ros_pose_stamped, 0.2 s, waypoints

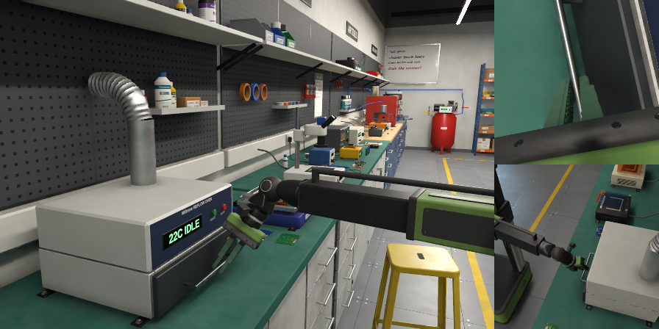R 100 864 11, -38 44 -81, 0 88 48, 12. Camera -769 387 481, 90 41 -18, 41 -91 0
pose: {position: {x: 0.1003, y: 0.8644, z: 0.0111}, orientation: {x: 0.048, y: -0.951, z: -0.241, w: 0.188}}
gripper: {position: 0.0117}

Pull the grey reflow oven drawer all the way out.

pose: {position: {x: 0.1002, y: 0.7865, z: 0.0109}, orientation: {x: 0.048, y: -0.951, z: -0.242, w: 0.188}}
gripper: {position: 0.0000}
